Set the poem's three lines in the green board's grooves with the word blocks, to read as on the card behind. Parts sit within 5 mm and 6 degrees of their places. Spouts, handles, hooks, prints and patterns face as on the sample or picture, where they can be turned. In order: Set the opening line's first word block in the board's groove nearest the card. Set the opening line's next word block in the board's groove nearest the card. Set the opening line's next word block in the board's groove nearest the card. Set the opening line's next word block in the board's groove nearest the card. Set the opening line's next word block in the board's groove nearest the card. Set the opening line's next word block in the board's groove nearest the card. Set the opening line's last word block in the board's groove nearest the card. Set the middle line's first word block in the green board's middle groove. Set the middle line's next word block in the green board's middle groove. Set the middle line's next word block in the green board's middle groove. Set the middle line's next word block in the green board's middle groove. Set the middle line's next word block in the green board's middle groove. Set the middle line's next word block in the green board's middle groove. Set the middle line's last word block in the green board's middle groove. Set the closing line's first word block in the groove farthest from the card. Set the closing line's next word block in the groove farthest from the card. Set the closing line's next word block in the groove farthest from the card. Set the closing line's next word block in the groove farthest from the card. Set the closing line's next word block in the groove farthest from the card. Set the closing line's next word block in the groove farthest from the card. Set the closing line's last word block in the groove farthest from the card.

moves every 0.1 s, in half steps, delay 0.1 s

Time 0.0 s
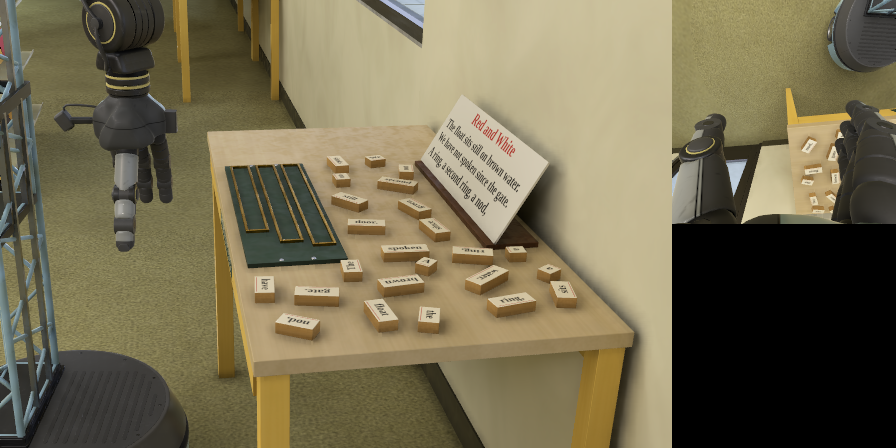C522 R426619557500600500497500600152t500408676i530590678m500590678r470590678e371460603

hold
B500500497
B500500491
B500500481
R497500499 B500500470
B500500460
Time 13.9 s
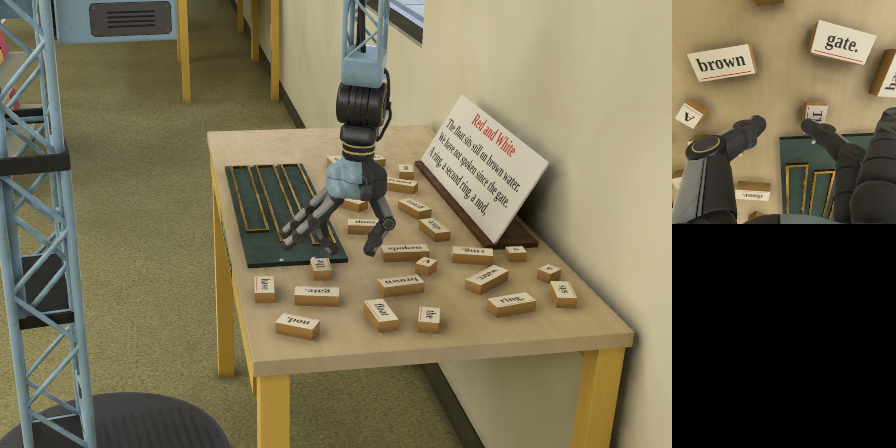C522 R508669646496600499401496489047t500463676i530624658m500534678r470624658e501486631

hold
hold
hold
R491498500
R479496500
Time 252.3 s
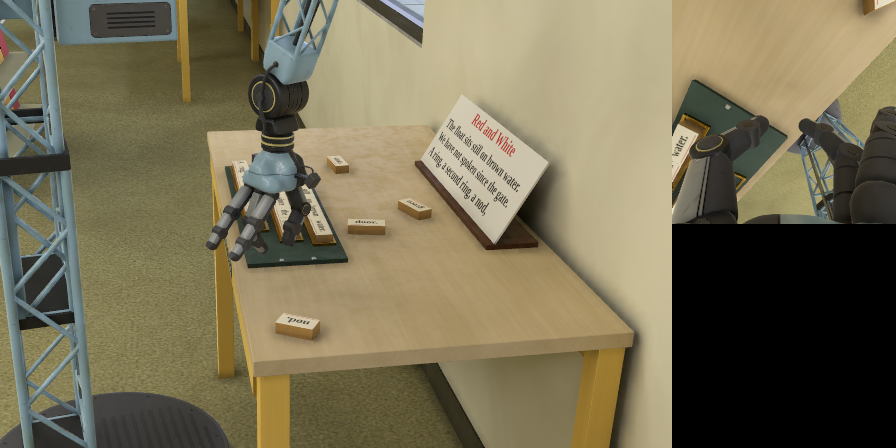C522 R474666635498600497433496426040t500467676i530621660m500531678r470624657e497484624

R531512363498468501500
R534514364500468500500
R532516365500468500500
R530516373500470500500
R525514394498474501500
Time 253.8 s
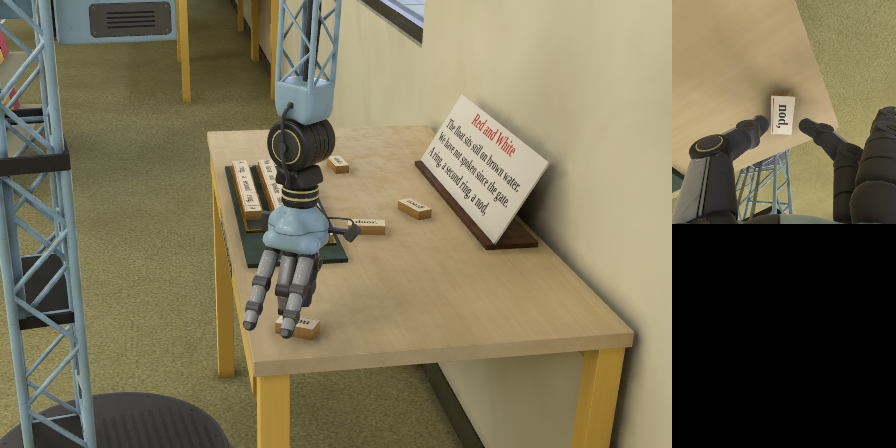C522 R484672589498600496467495406043t500466676i530621660m500532678r470624657e484488600

R504532503
R501528502
R498520501
R498510501
hold
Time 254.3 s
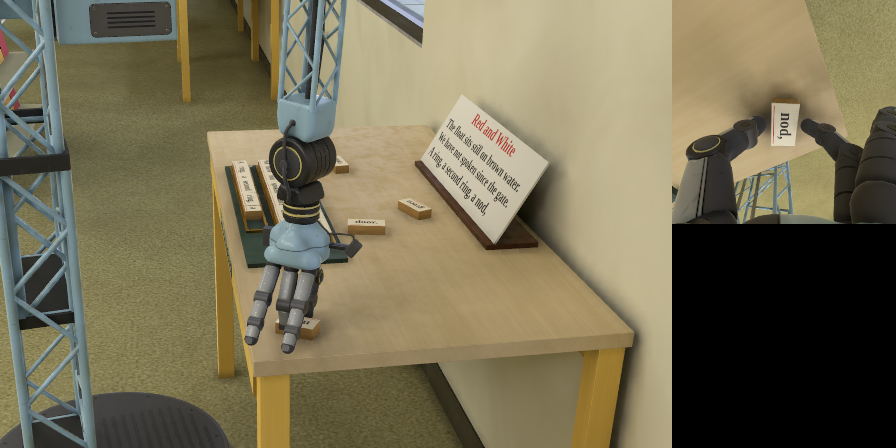C522 R485679589498600496467495406047t500464676i530621660m500534678r470624657e486494599

hold
Rt500502500i500503497m500498500
Rt500506500m500494500
hold
Rt500506500m500494500
Rt500506500m500494500
Rt500506500m500494500
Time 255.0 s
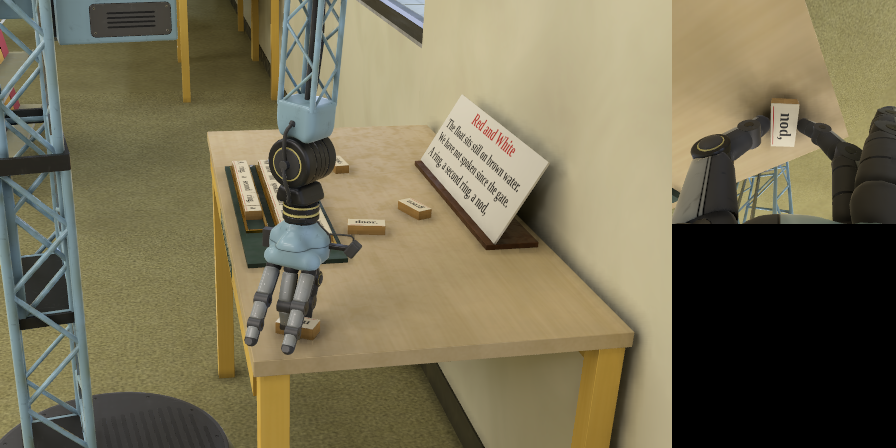C522 R485678589498600496467495406035t500470676i530620661m500527678r470624657e486494600

Rt500502499m500496499
Rt500505498i500502498m500491497r500496503
Rt500508497i500498502m500486495r500493506
Rt500509497i500494505r500492506
R500498500t500510497i500493505m500486495r500492506
R500494500i500493505r500492506
R500486500i500494504r500492505
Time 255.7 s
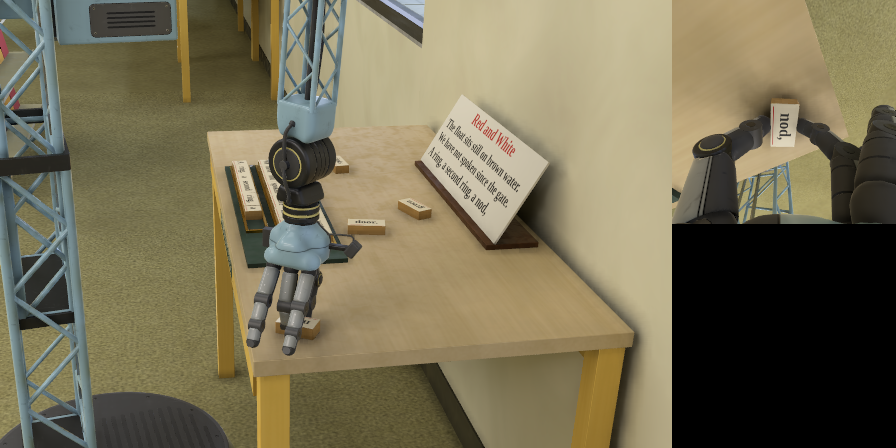C522 R485678589498600496467495406031t500471676i530613667m500525678r470615664e486494600

R498476505500498500500i500493504r500492505
R496470518500492500500i500493504r500492505
R488468545500476500500i500493504r500492505
R481470574500460500500i500493504r500492505
R473478605500444500500i500494503r500491504
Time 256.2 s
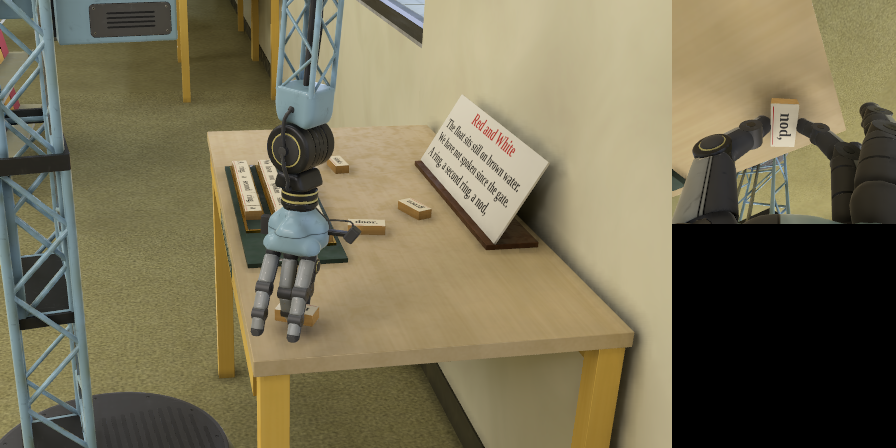C522 R483672595499600496477495403031t500471676i530603672m500525678r470603672e487486606

R470488625500432500500
R467492638500426500500i500497501r500496502e559506602
R466494641501424502500i500497501e549510592
R463494642501422502500e543512584
R462496645500420500500i500498501e541520585
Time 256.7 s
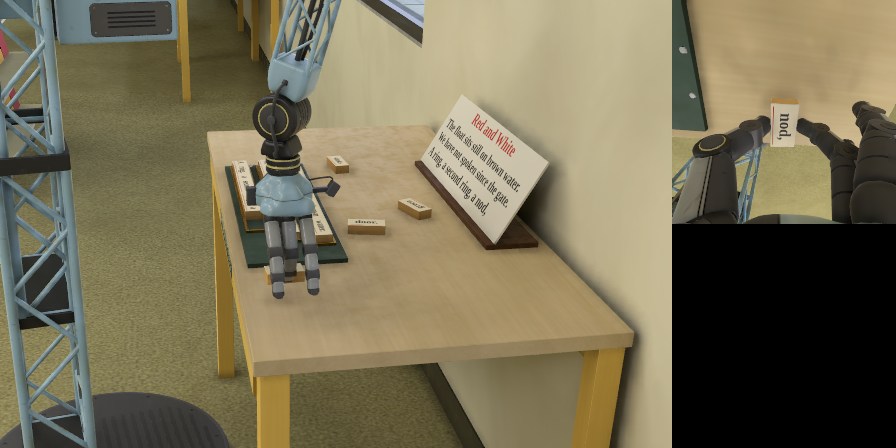C522 R476669624502600496532495405031t500471676i530597675m500525678r470595676e498487625

R463496647500418500500e539526590
R462498650501418502500e536530592
R464498649503418501500e531532588
R461500648503420501500e527536581
R464500644503420501500e522538579
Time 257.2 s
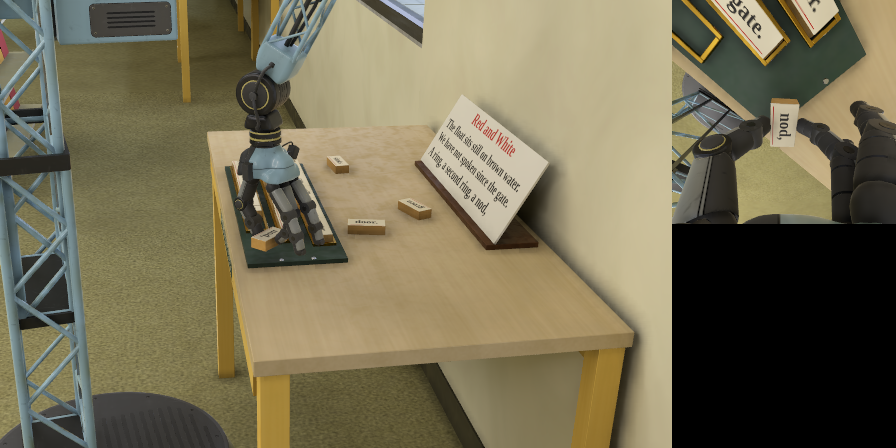C522 R466668665504600498590495457031t500471676i530595676m500525678r470595676e510495654

R466502641500422500500e521538582
R469500621500432500500e514528594
R475500597501446502500
R484500563503466501500
R493500533502482499500
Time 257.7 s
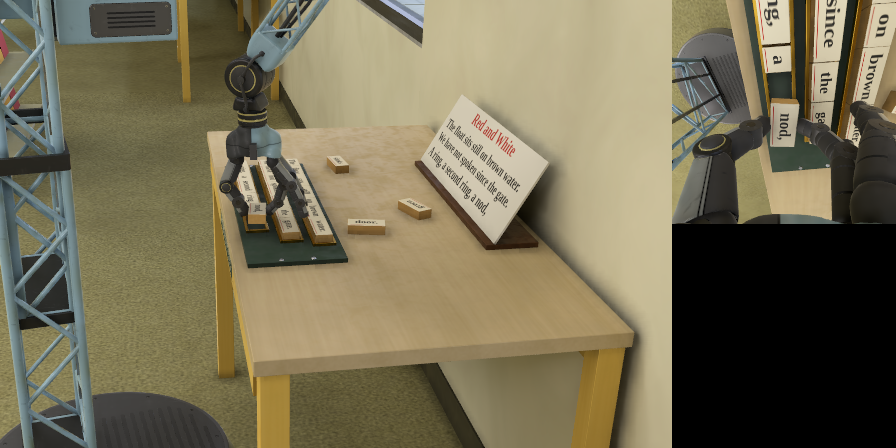C522 R459668696504600500599496514031t500471676i530595676m500525678r470595676e513500679

R496500509
R499500503
R501500502501500502500
hold
hold
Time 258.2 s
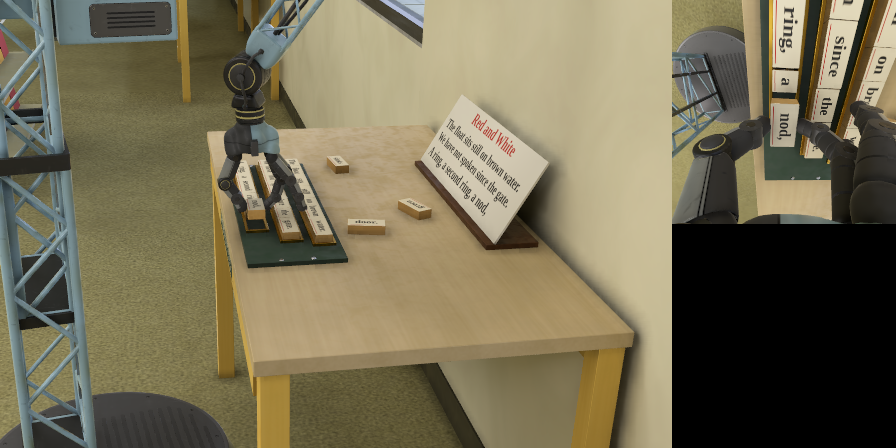C522 R458668699504600501598496519031t500471676i530595676m500525678r470595676e512500681

R499500498
hold
R499502498
R498506501
R499512503
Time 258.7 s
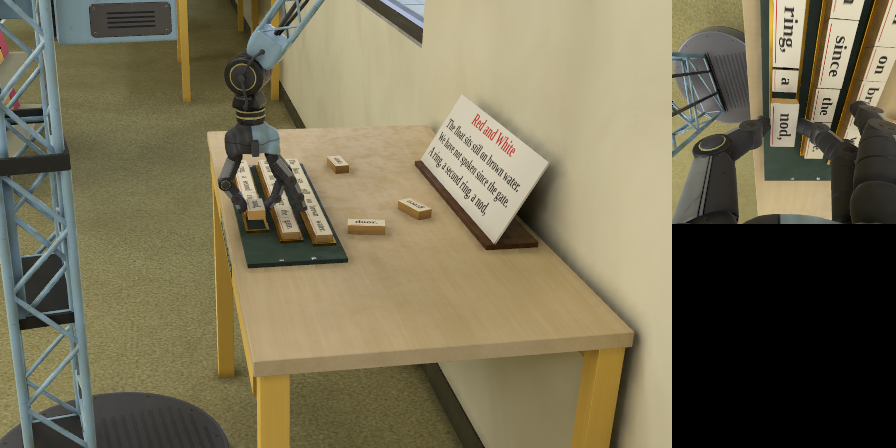C522 R458669699504600501598496519031t500471676i530595676m500525678r470595676e513501681

R498516505
R498516505
R499514507
R499512507
R498510505
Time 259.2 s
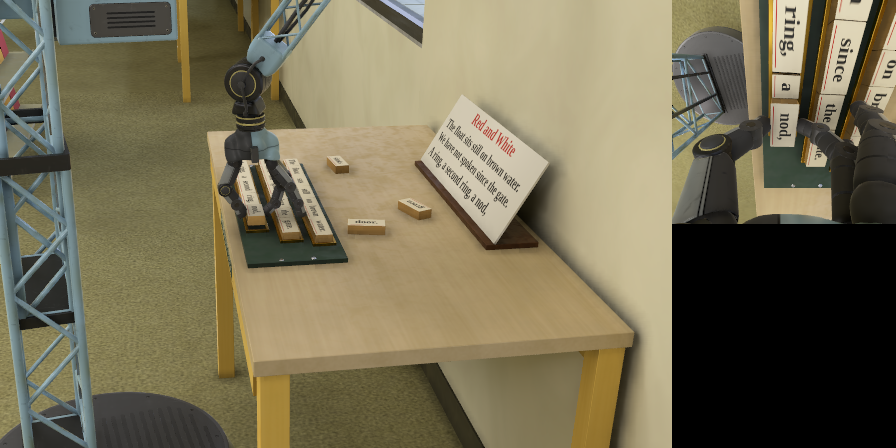C522 R457673700504600501598496519031t500471676i530595676m500525678r470595676e513505683

R499510503
R500512500
R499514498
R500514500
R500510500
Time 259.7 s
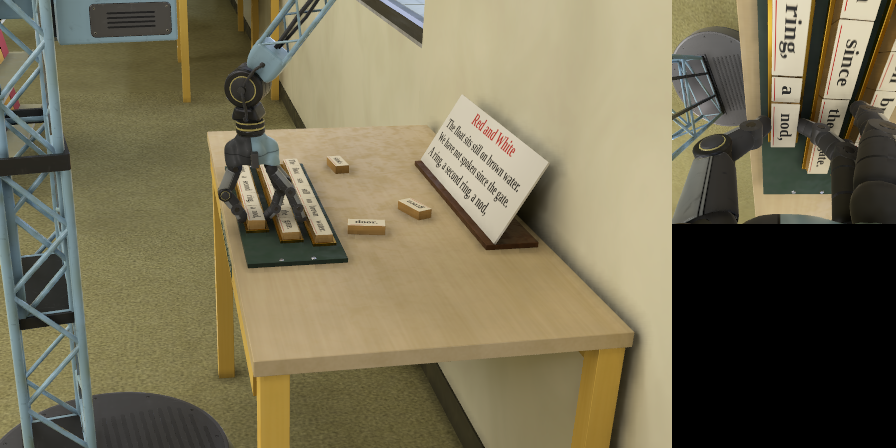C522 R457676701504600501598496519031t500473675i530595676m500527678r470595676e514509683

hold
hold
Rt500507498m500487496
Rt500503500m500494499
Rt500499500m500500501
Rm500501500
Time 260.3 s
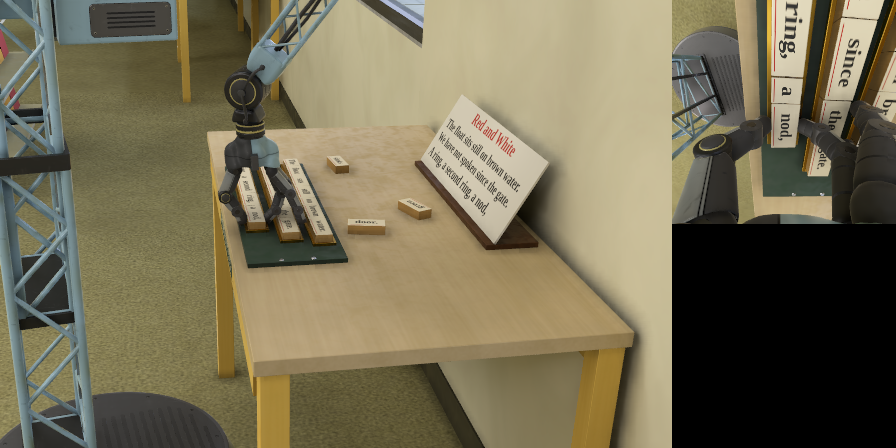C522 R457676701504600501598496519032t500472676i530595676m500527678r470595676e514509683

hold
Rt500499499m500501499
Rt500498500m500502500
Rt500498500m500502500
Rm500502500
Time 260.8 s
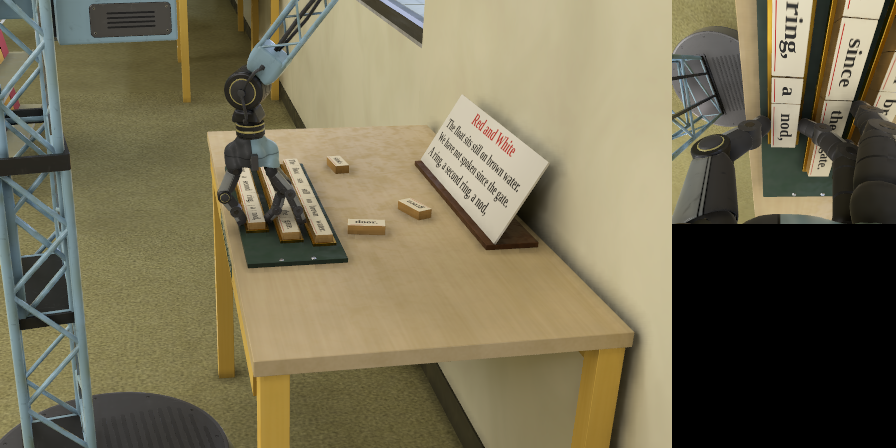C522 R457677701504600501598496519035t500470675i530595676m500529678r470595676e514510683

R502496499m500503500
R502488499
R500474500
R500462500i500510495m500501500r500510495
R500458500t500499500i500517491m500499500r500517491
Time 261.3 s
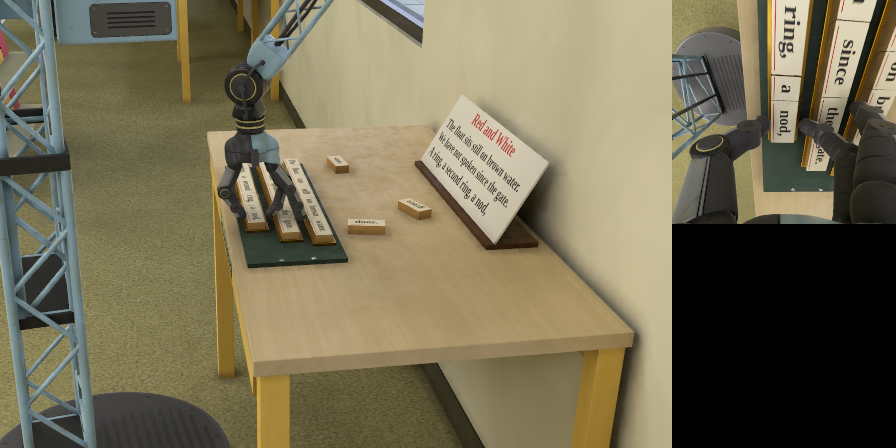C522 R457672701504600501598496519039t500469675i530597675m500531678r470597675e513504684

R500462500i500520488r500520488e491460491
R498476501i500516489r500516489e494478489
Ri500512491r500512491e498490496
Ri500509493r500509493
hold
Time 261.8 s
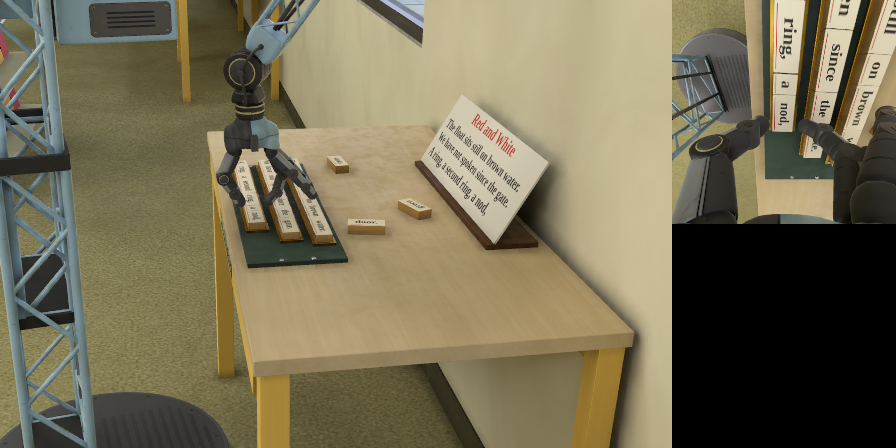C522 R457666701504600501598496519039t500468675i530621661m500530678r470621661e512498682

Rt500498500i500502498m500501500r500502498
R502498495t500494500i500502498m500505500r500502498
R506496490t500491500m500508500
R519486472t500489500i500503497m500510500r500503497
R532478449t500489500m500511500
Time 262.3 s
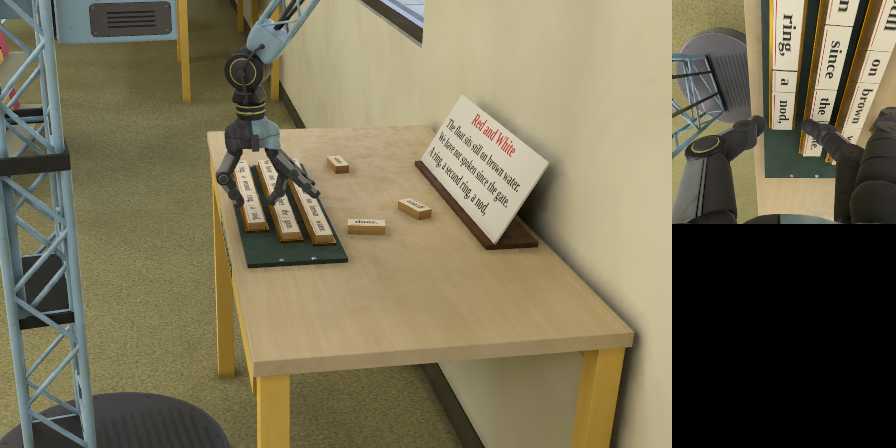C522 R458666699504600501598496519051t500462676i530622659m500536678r470622659e512498682

R548466424t500488500m500512500
R556458406501500502500t500488500i500504496m500512500
R564450395499500503500t500488500i500504496m500511500r500504496
R566450390
R568450391
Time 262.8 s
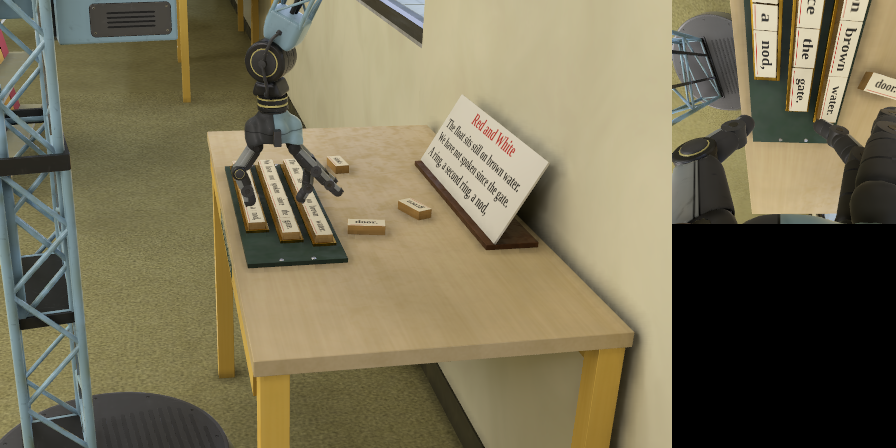C522 R473655675503600501598497519086t500445676i530622659m500554678r470622659e503475660

R568450391499500503500i500503497
R568450389
R565450393i500504496
R556458409498502501500
R545466428
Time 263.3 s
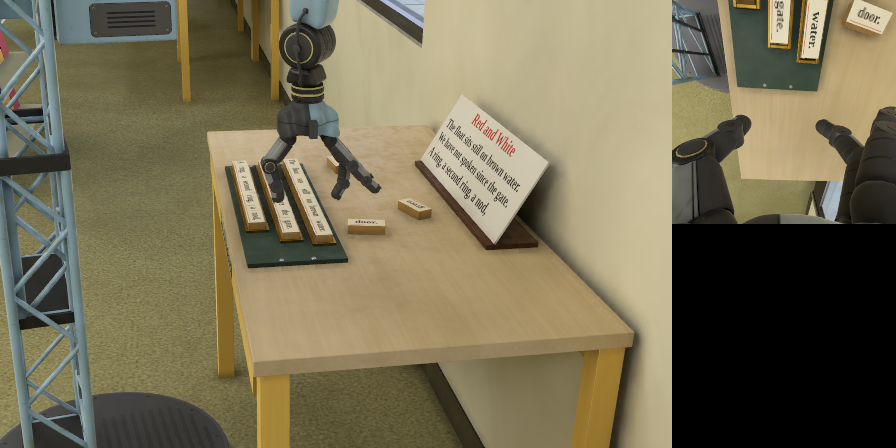C522 R489642648501600501598499519089t500443676i530622660m500555678r470622659e489457644

R530480454
R516490475498500501500
R506496490
R502498499
hold
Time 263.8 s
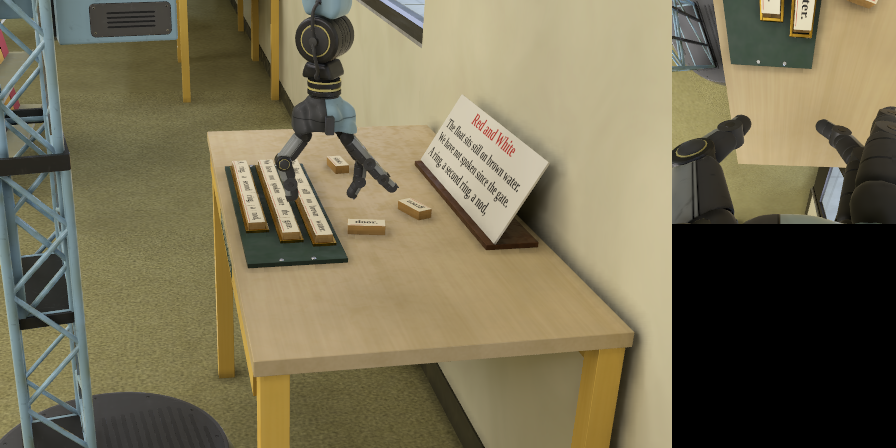C522 R494639641500600500598500519089t500443676i530622660m500555678r470622659e486455642

hold
hold
hold
hold
hold
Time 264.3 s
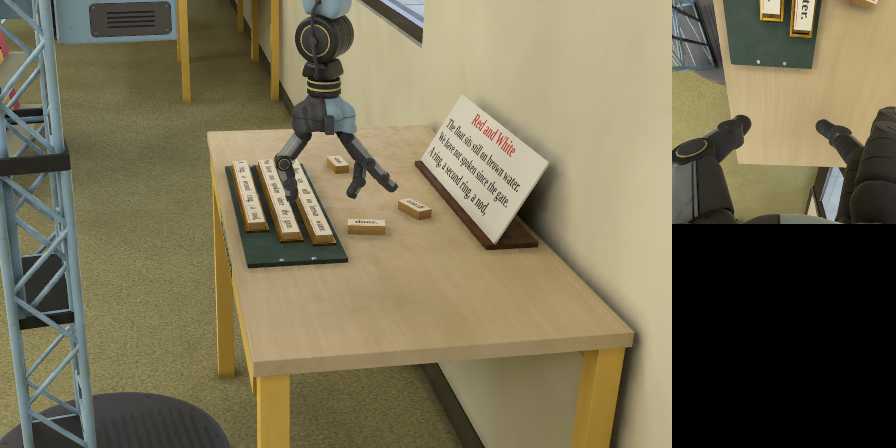C522 R494639641500600500598499519089t500443676i530622660m500555678r470622659e487455643

hold
hold
hold
hold
hold
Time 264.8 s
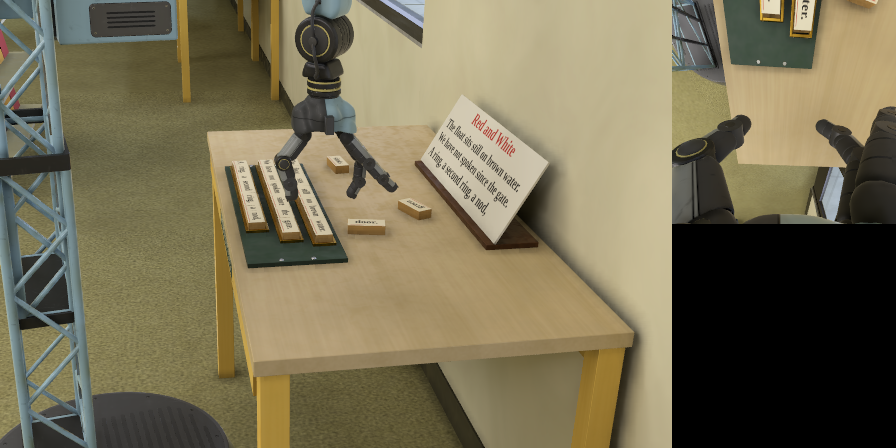C522 R494639641500600500598499519089t500443676i530622660m500555678r470622659e487455643

done
